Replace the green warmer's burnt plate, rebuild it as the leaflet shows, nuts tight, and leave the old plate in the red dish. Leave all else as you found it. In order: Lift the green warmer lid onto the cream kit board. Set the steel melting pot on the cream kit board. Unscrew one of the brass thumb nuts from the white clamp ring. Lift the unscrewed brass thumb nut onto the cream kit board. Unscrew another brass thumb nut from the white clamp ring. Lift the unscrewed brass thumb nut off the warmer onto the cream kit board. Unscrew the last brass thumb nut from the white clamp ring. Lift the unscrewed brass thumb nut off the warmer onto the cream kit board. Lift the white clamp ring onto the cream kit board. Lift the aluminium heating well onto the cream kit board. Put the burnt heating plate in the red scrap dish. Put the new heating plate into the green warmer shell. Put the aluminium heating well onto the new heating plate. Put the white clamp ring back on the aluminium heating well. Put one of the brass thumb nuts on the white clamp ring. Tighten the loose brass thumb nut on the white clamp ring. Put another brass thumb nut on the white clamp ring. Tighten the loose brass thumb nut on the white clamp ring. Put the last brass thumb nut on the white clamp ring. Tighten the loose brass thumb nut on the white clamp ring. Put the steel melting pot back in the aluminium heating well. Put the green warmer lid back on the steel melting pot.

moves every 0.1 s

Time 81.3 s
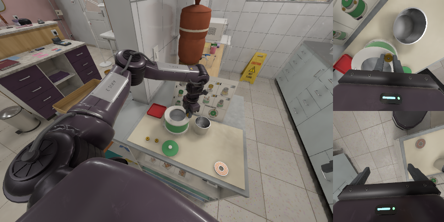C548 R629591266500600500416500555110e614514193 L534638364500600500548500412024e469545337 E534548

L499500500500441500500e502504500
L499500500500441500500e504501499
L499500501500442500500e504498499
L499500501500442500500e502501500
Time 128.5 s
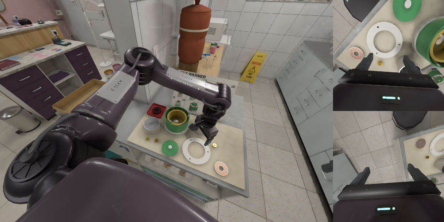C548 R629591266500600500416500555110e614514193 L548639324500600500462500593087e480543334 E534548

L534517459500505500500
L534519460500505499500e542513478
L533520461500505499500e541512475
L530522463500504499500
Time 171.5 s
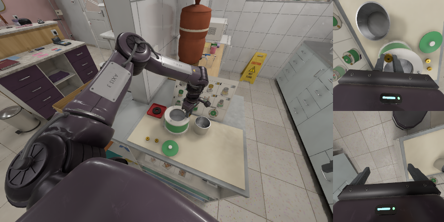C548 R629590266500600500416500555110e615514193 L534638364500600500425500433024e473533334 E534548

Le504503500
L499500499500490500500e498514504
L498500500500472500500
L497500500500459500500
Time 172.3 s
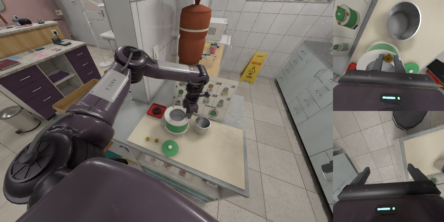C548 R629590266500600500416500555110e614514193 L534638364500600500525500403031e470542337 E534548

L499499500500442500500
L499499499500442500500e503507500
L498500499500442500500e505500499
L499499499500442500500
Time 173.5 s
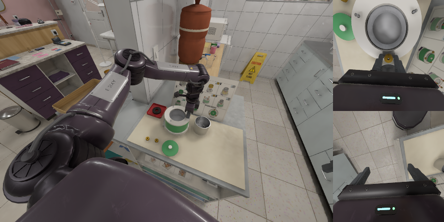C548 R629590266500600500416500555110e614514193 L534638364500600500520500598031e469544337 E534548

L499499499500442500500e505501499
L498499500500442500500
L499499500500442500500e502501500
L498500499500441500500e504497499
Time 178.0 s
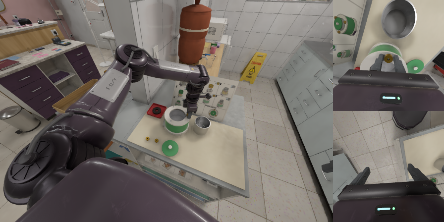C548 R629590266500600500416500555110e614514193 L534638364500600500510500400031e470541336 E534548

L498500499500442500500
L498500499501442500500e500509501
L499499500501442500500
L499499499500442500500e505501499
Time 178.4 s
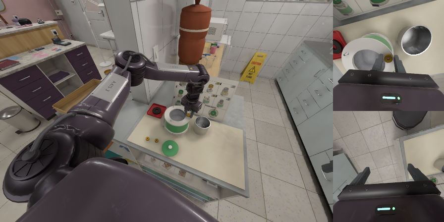C548 R629590266500600500416500555110e614514193 L534638364500600500584500445031e469545337 E534548

L498500499500442500500
L499499499500442500500e505501499
L498500500500442500500e505499499
L499499500500442500500e505500499
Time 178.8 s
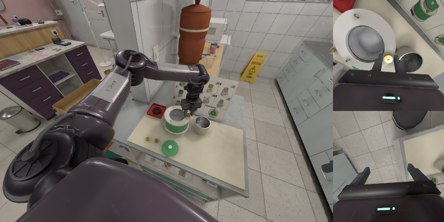C548 R629590266500600500416500555110e614514193 L534638364500600500595500531031e469545337 E534548

L498499499500442500500e504499499
L498499499500442500500e502502500
L499499499500442500500e502503500
L498500499500442500500e505501499
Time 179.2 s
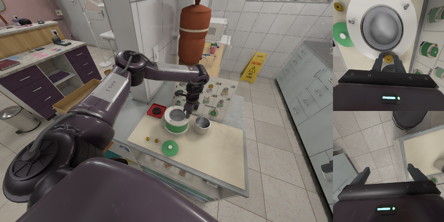C548 R629591266500600500416500555110e614514193 L534638364500600500535500594031e469545337 E534548

L499499499500442500500e505502499
L499499499500441500500e505501499
L498500499500441500500e502503500
L499499499500442500500e502502500
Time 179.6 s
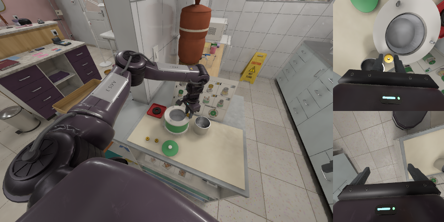C548 R629591266500600500416500555110e614514193 L534638364500600500448500586031e469545337 E534548

L498500499500442500500e504498499
L498499500500446500485
L499498499500468500500
L498500499500493500500e505500499
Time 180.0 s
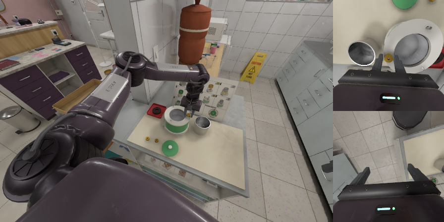C548 R629590266500600500416500555110e614514193 L534638364500600500408500540026e469546337 E534548

L498500499500515500500
L499500499500532499500
L499500499500545499500
L499500499500554500500e508489497
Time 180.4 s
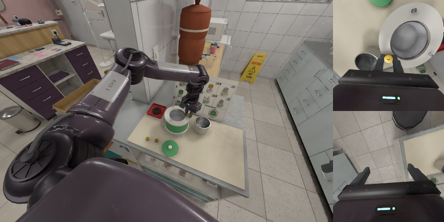C548 R629591266500600500416500555110e615514193 L534638364500600500442500582024e469543337 E534548

L499500499500558500500
L499500499500558500500
L499500499500558500500
L499500499500558500500
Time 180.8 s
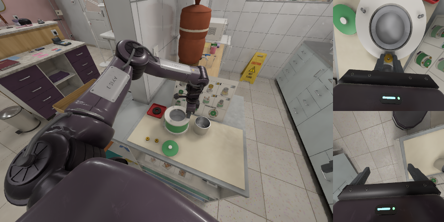C548 R629591266500600500416500555110e615514193 L534638364500600500528500596024e472538336 E534548

L499500499500558500500e505497498
L499500499500558500500e504501499
L499500499500559500500e504501499
L499500499500559500500e503504500
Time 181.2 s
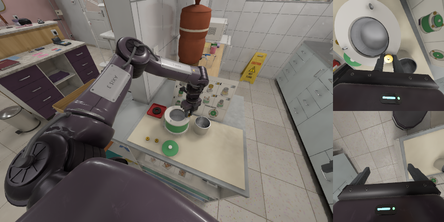C548 R629591266500600500416500555110e615514193 L534638364500600500593500538024e472536335 E534548

L499500499500558500500e502504500
L499500499500558500500e503500499
L499500499500558500500e504500499
L499500499500558500500e502503500
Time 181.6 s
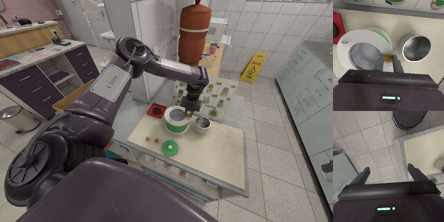C548 R629590266500600500416500555110e614514193 L534638364500600500588500452024e472536335 E534548

L499500499500558500500e502504500
L499500499500558500500e502503500
L499500499500559500500
L499500499500559500500e504501499
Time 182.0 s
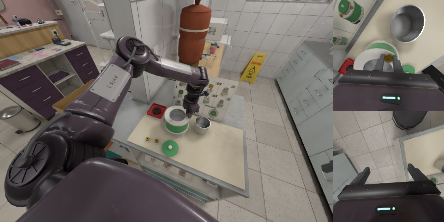C548 R629591266500600500416500555110e615514193 L534638364500600500517500401024e473536335 E534548

L499500499500558500500e502504500
L499500499500558500500e503503500
L499500499500558500500e503503500
L499500499500554500510
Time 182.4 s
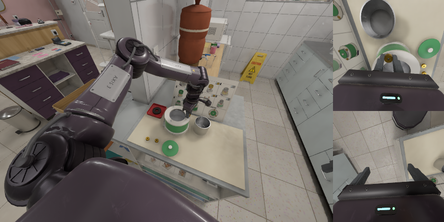C548 R629590266500600500416500555110e615514193 L534638364500600500434500425024e472536335 E534548

L499500499500532500507
L499500499500507500500
L499500499500485500500
L499500499500468500500
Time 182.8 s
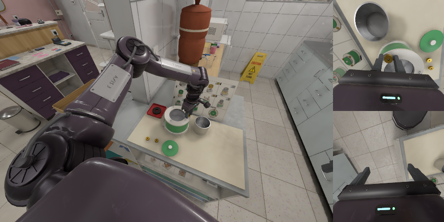C548 R629591266500600500416500555110e614514193 L534638364500600500433500426031e472536335 E534548

L498499500500454500500
L497499500500446500500
L498499500500443499500
L499500499500442499500
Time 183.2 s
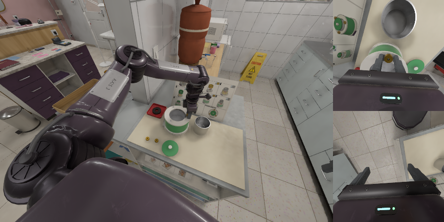C548 R629591266500600500416500555110e614514193 L534638364500600500509500400031e470541336 E534548

L498500499500442500500
L498499499500442500500e503508500
L499499500500442500500e505502499
L499499499500441500500e505500499
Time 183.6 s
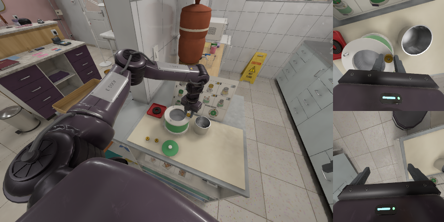C548 R629590266500600500416500555110e614514193 L534638364500600500584500445031e469544337 E534548

L499499499500442500500
L498500499500442500500e503504500
L498500499500441500500e505500499
L499499500500442500500e504499499
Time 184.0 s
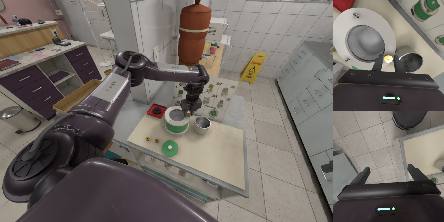C548 R629591266500600500416500555110e615514193 L534639364500600500595500531031e469545337 E534548

L498499499500442500500e505503499
L498499499500442500500e502503500
L498500499500442500500e504498499
L498500499500442500500e505501499
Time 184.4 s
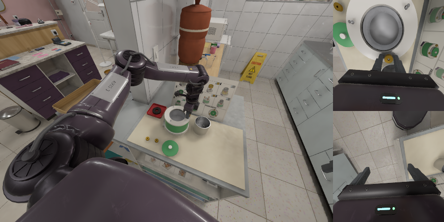C548 R629591266500600500416500555110e614514193 L534638364500600500535500594031e469545337 E534548

L499498500500442500500e505501499
L498500499500441500500e505501499
L499499499500441500500e505503499
L499499499500442500500e505501499
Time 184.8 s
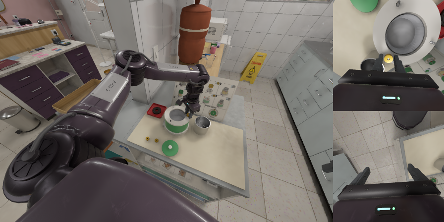C548 R629590266500600500416500555110e614514193 L534638364500600500448500586031e469545337 E534548

L499499499500442500500e502501500
L499499499500446499482e502502500
L498500499500468500500
hold
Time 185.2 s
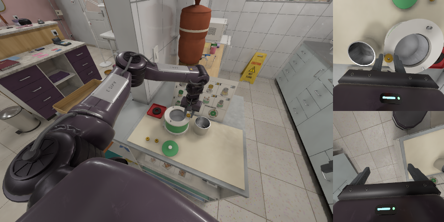C548 R629591266500600500416500555110e615515193 L534639364500600500408500540030e469546337 E534548

L498500499
hold
hold
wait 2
L499500499500511500500
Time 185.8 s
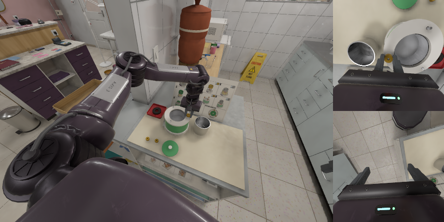C548 R629591266500600500416500555110e615515193 L534639364500600500409500540023e469546337 E534548

L499500499500524500500e506494498
L499500499500537499500
L499500499500545500500
L499500499500536500500
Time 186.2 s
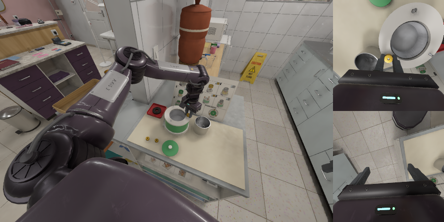C548 R629590266500600500416500555110e614514193 L534638364500600500441500581022e470542337 E534548

L499500499500524500500
L499500499500518500500e506495498
L499500499500517500500
L499500499500517500500
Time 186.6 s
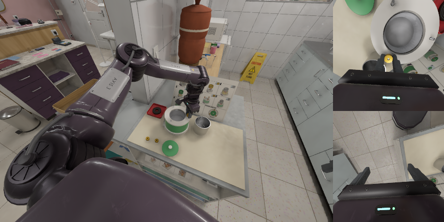C548 R629591266500600500416500555110e615514193 L534638364500600500470500595022e471540336 E534548

L499500499500520500500
L499500499500532500500
L499499499500542500500
L499499499500536500500e504500499
